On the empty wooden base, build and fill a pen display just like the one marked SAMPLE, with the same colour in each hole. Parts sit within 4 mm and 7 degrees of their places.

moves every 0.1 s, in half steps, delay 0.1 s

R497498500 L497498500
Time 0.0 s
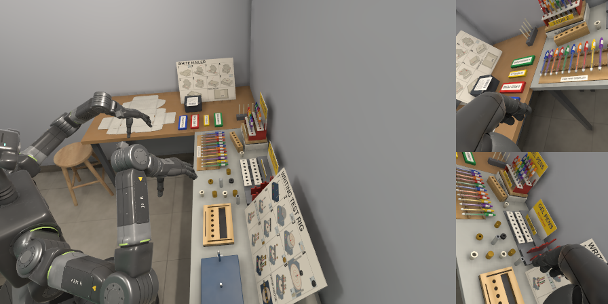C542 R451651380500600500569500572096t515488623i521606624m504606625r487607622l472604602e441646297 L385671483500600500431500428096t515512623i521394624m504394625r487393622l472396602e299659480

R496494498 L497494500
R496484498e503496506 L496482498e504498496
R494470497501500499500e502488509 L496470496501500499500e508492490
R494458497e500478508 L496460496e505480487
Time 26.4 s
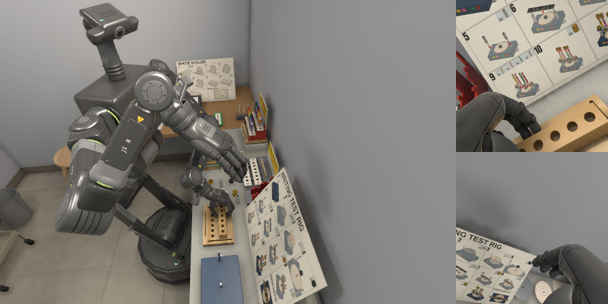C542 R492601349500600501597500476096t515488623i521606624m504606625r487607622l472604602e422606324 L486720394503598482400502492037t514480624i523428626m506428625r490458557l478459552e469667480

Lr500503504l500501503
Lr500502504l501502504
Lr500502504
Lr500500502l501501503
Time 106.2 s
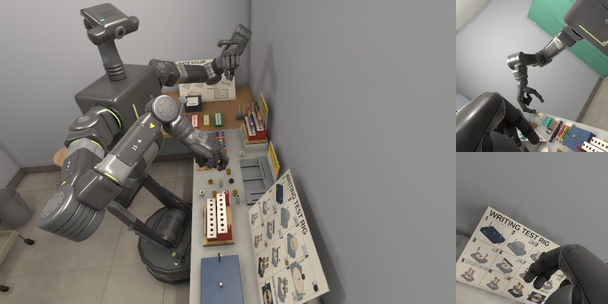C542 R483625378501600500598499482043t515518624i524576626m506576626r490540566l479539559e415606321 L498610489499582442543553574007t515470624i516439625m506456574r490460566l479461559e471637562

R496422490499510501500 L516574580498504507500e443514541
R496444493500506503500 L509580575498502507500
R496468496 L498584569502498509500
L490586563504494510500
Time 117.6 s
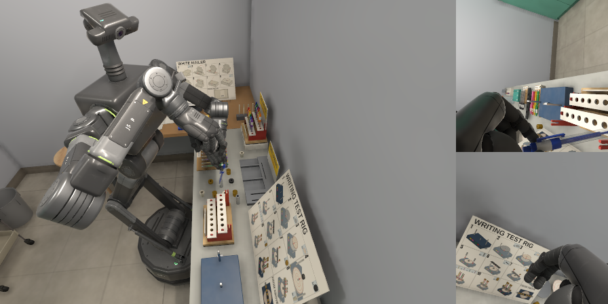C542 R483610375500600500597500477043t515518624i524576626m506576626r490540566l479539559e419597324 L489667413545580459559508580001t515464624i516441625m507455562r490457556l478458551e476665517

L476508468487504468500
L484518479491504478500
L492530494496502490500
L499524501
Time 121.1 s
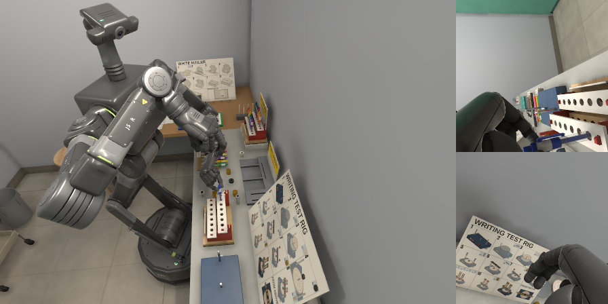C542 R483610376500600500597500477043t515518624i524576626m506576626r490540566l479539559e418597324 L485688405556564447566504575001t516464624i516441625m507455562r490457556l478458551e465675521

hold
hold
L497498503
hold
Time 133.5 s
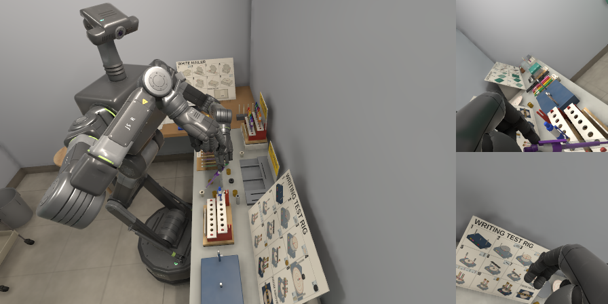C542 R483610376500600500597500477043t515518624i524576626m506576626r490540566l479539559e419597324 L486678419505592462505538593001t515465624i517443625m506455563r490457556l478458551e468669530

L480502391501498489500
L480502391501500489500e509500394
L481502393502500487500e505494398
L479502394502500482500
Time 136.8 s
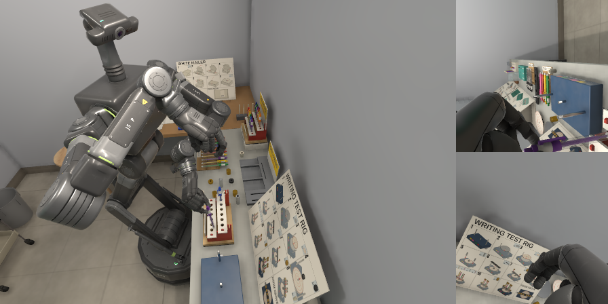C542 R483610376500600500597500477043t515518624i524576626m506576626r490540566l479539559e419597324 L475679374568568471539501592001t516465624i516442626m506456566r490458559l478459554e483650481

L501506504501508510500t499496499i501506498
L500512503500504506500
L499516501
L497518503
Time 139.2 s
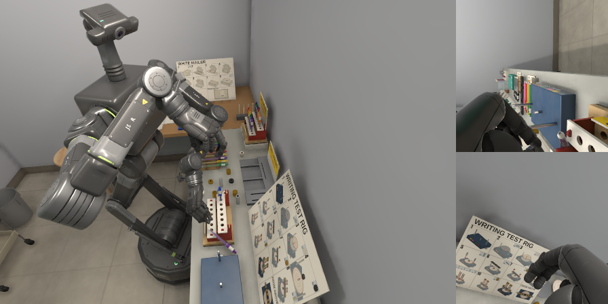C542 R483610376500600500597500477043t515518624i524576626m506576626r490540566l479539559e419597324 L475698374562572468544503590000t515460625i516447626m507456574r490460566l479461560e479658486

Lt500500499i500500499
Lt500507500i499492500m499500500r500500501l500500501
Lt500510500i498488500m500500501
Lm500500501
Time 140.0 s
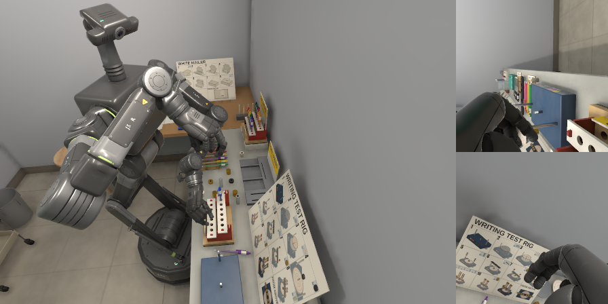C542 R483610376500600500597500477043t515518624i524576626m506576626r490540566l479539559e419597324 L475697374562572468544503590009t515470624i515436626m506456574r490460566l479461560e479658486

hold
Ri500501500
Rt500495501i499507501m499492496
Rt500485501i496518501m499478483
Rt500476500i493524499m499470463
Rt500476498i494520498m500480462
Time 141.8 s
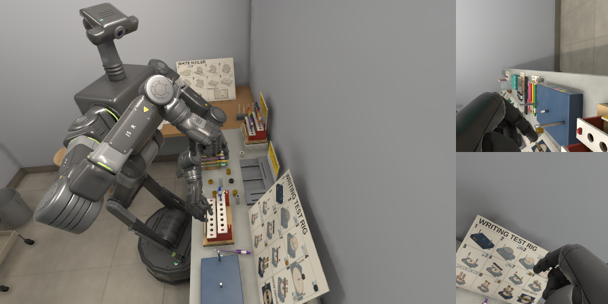C542 R484615375501600499599498485052t515503625i515595626m507543574r490540566l479539559e417599323 L475690375561572468544503590009t515470624i515436626m506456574r490460566l479461560e477660487

R520578490494460497500t500511500i500490500 L501394545497500514500
R520582490496458496500t500513500i500488500 L500388554496500517500
R520582487496458496500t500511500i500489500 L502386558498500518500
R519580485496458496500t500509500i500489500 L499386558498500518500
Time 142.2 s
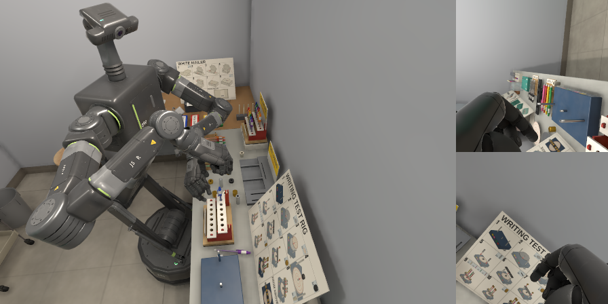C542 R489632372504600496599497514030t515517625i515580626m507543574r490540566l479539559e410608320 L475669384554577466543510590009t515470624i515436626m506456574r490460566l479461560e484652492

R519582485496458496500t500508500i500488500 L499384558498500518500
R520582487496458496500t500503499i500493499 L499386555498500518500
R522582485494460497500t501518495i502481495m500500497r500501498l500501498 L500388557498500518500
R522582485494458497500t500500499i500498500m499500500r500500501l500500501 L502386558496500520500
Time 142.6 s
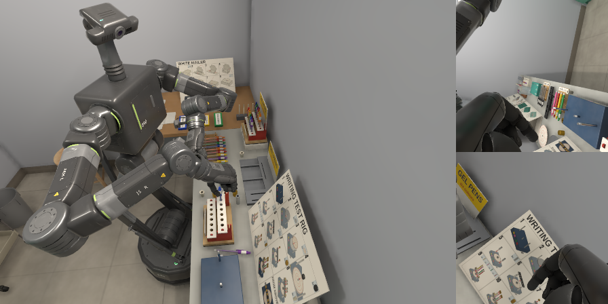C542 R494650368508600495590495543015t515525624i515568625m507543574r490540566l479539559e404615319 L474645395543583464542517589009t515470624i515436626m506456574r490460566l479461560e491642499

R522582488496458496500t501509498i501491498m500500499r500500499l500500499e506520503 L502386558496500520500
R520582487495458494500t500494502i499507502m500500502r500500501l500500501 L500386557498500518500
R519580485495458494500 L501390561499500520500
R519582485494458497500t499494502 L503396568498500521500
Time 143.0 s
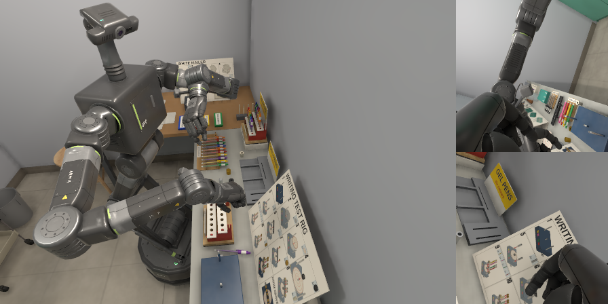C542 R499668365512599494573495568007t516531623i516563624m506543574r490540565l478539559e406620319 L474622407532587462539525588009t515470624i515436626m506456574r490460566l479461560e495630505

R520582487494458497500 L509412581498498521500
R522582488494458497500 L515432597498498521500
R520580487495458494500 L522462610496496520500
R520580487495456494500 L527488619496496520500
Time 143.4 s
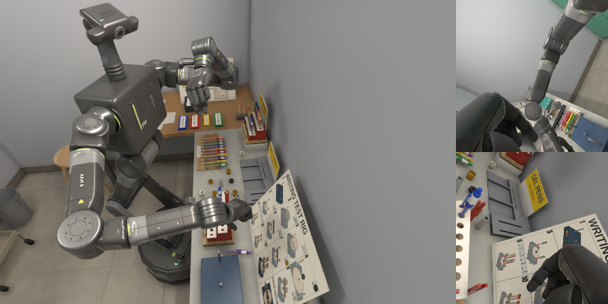C542 R504685362515599495549497587014t515526625i515566625m506543574r490541566l478539559e412628322 L476606424520589460535532588009t515470624i515436626m506456574r490460566l479461560e496623516

R522582485494456497500 L527508622498496518500
R522580485494458497500 L528518620498496518500
R519580485494464497500e553534538 L530524619498496518500
R513576488494470497500e548530538 L530526619499496517500
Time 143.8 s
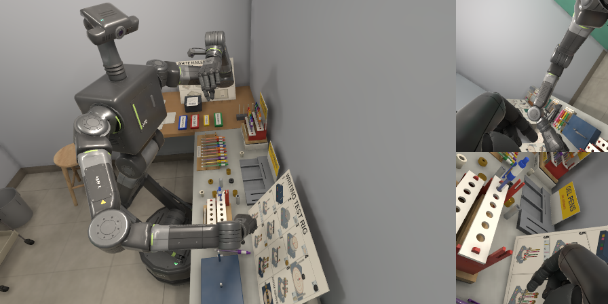C542 R509703358519598498521498598014t515526625i515566625m506543574r490541566l478539559e422638329 L481608449510590457528539588009t515470624i515436626m506456574r490460566l479461560e489630538

R507560493496482498500e533526530 L528526620499496517500
R501544499499492499500e516520521 L530526622499496517500
R499520501 L528526620499498517500
R499506501499500499500 L530526619499496517500
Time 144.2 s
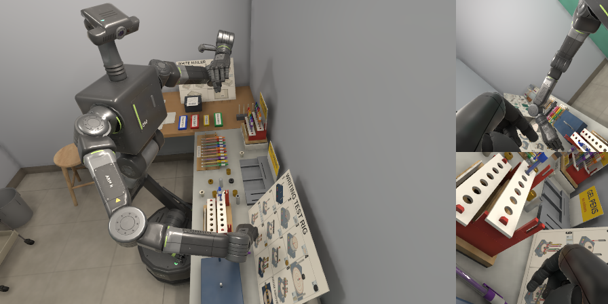C542 R510715357520598498510500600014t515526625i515566625m506543574r490541566l478539559e429643335 L486614474501590456521543588009t515470624i515436626m506456574r490460566l479461560e473638559

L527530616499496517500
L526538614498496515500
L520554609498496515500
L514570598499496514500
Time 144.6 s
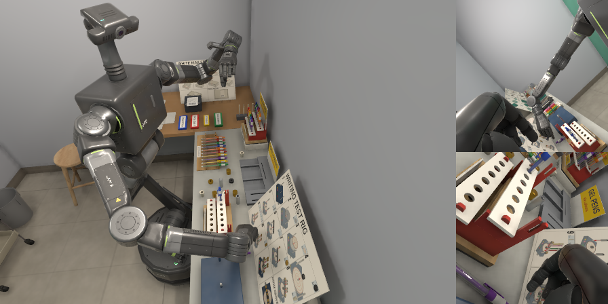C542 R510715357520598498510500600014t515526625i515566625m506543574r490541566l478539559e429644336 L491620498492588453514547587009t515470624i515436626m506456574r490460566l479461560e457641571

L505588582499494511500
L497600568500494508500
L490610558501494507500
L488614549500494506500e434554487
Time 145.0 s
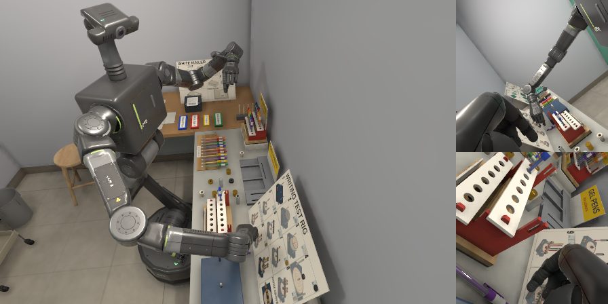C542 R510715357520598498510500600014t515526625i515566625m506543574r490541566l478539559e429644336 L492639514488586451507550586009t515470624i515436626m506456574r490460566l479461560e443651573

L487618545500494506500e431532498
L484616545500496506500e433518504
L484614545501496504500e441504510
L485612543501494504500e452508503
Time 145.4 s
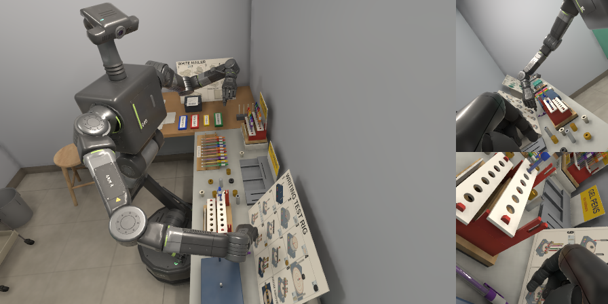C542 R510715357520598498510500600014t515526625i515566625m506543574r490541566l478539559e429643336 L489663523487585449502551586009t515470624i515436626m506456574r490460566l479461560e429659572

L487614545500494506500e464516493
R499498499 L485614543498494504500e472516490
L485612543498496504500e482500501
L485610543500496503500e492502500
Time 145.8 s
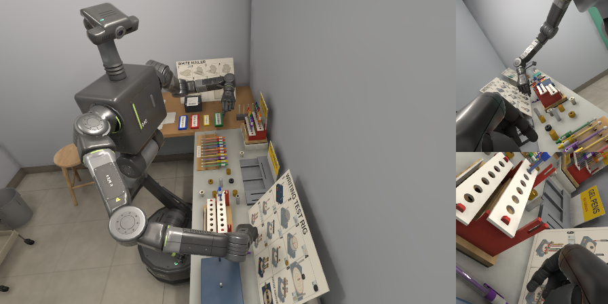C542 R510715357520598498510500600014t515526625i515566625m506543574r490541566l478539559e429643336 L486687533486584448496552585009t515470624i515436626m506456574r490460566l479461560e421662571

L487606539501496504500e502512490
L489598529500496503500e509520483
L494576517
L498554507
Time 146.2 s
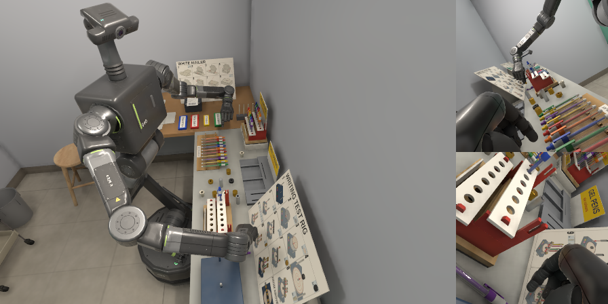C542 R510715357520598498510500600014t515526625i515566625m506543574r490541566l478539559e429643336 L483709540485583446492553584009t515470624i515436626m506456574r490460566l479461560e421664569

L500526500503500500500
hold
hold
L499496501
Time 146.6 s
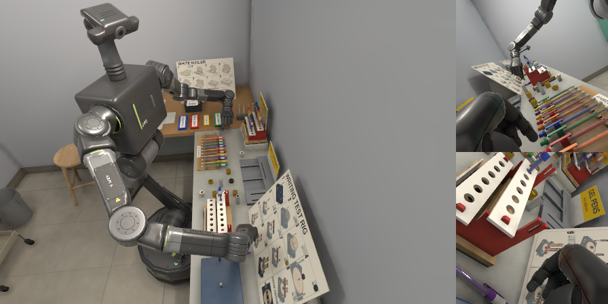C542 R510715357520598498510500600014t515526625i515566625m506543574r490541566l478539559e429643336 L483714540485583447492553585009t515470624i515436626m506456574r490460566l479461560e422666567

hold
hold
L500498497
R499498501
L500498497
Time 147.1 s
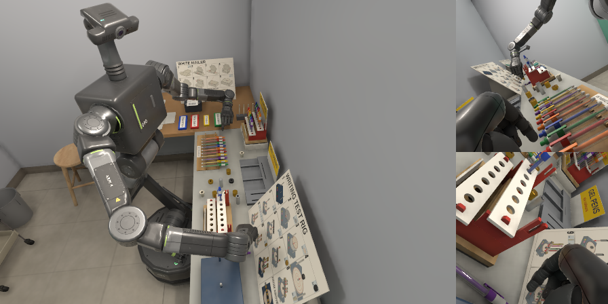C542 R510715357520598498510500600014t515526625i515566625m506543574r490541566l478539559e429644336 L483714541485583447492552585009t515470624i515436626m506456574r490460566l479461560e422666568

hold
hold
R499518499
R499538496
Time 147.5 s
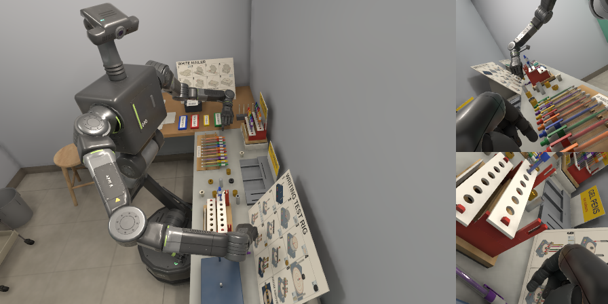C542 R510715358520598498510500600014t515526625i515566625m506543574r490541566l478539559e429643335 L483714540485583447492552585009t515470624i515436626m506456574r490460566l479461560e422666567

R500550497
R503548497501498501500
R504542499
R506530497500500500500
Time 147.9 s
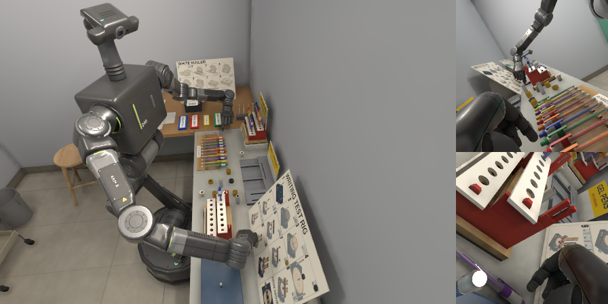C542 R510725357519598499509500600014t515526625i515566625m506543574r490541566l478539559e432648340 L483714540485583447492552585009t515470624i515436626m506456574r490460566l479461560e422666567

R501516499
hold
hold
R499502499
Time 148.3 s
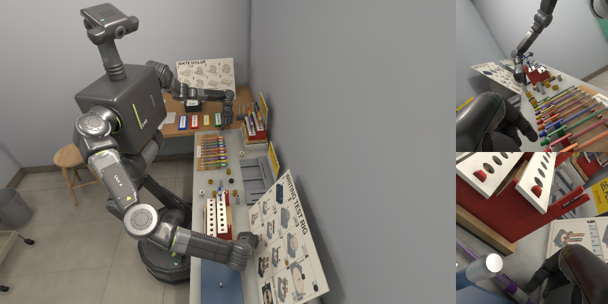C542 R511728357520598498509500600014t514526625i515566625m506543574r490541566l478539559e434650343 L483714540485583447492553585009t515470624i515436626m506456574r490460566l479461560e422666567

Rt501501500
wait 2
R499504499
R499506499t501504500i500498500
Rt501506500i500496500
Ri500495500
Rt500507499i500495500
Rt500507499i500495500
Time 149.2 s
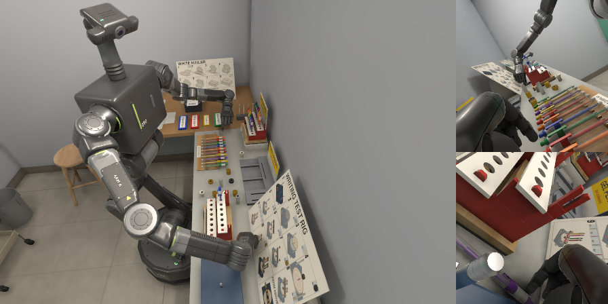C542 R511728357520598498509500600010t514528625i515563625m506543574r490541566l478539559e434650343 L483714540485583447492553585009t515470624i515436626m506456574r490460566l479461560e422666567

Rt501507499i501495500
Ri501495500
Rt501500500i500498500
Rt500502499i500497499m500500498r500500499l501500499
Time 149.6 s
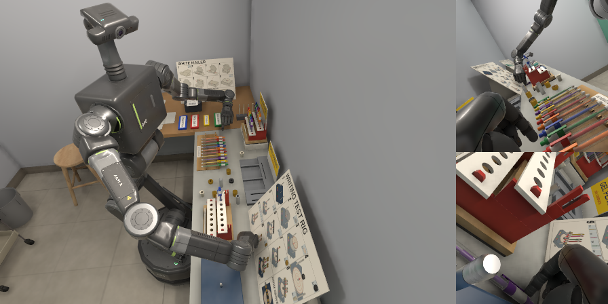C542 R511728357520598499509500600002t515534624i516559626m506543574r490541566l478539559e434650343 L483714541485583447492553585009t515470624i515436626m506456574r490460566l479461560e422666567

Rt500504499i500496499m500500497r500500498l501500498
Rr500500497
Ri501496499m500500498
Rl500500499
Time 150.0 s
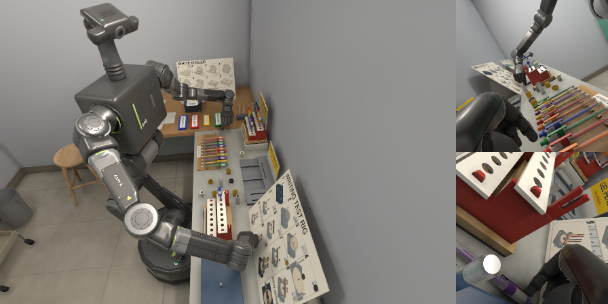C542 R511728358520598499509499600002t515534624i516559626m506544572r490541564l479539558e434650343 L483714541485583447492553585009t515470624i515436626m506456574r490460566l479461560e422666567

hold
hold
R496490496
R493472495t500502500
R493454498i500497499
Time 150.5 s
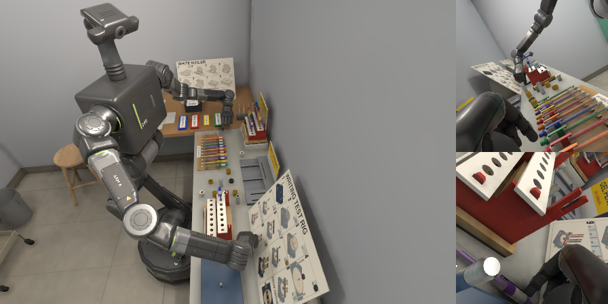C542 R511727357520598498509500600002t515534624i516559626m506544571r490540563l479539557e434650343 L483714540485583447492553585009t515470624i515436626m506456574r490460566l479461560e422666567

R489446499e477470466
R482440501t501503499m500500501r500500501l500500501
R477438502
R476446503
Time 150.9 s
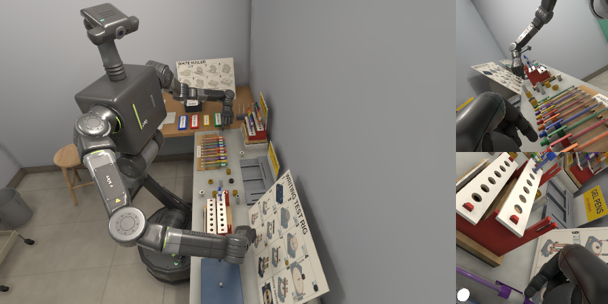C542 R508716357520598498509500600002t515534625i516558626m506544571r490540563l479539557e429644336 L483714540485583447492553585009t515470624i515436626m506456574r490460566l479461560e422666567

R479458500
R486478499
R494492500t500500501i500500501m500500503r500500502l500500502
Rt500503501i500497501
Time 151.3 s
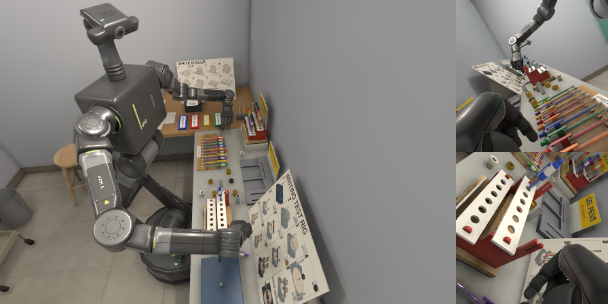C542 R505709357520598498509500600000t515536624i516556625m506544572r490540564l479539558e423640331 L483714540485583447492553585009t515470624i515436626m506456574r490460566l479461560e422666567

Rt500504500i501496500
Rt500506500i501495499
Rt500497500i500505500
Rt500490500i498511500
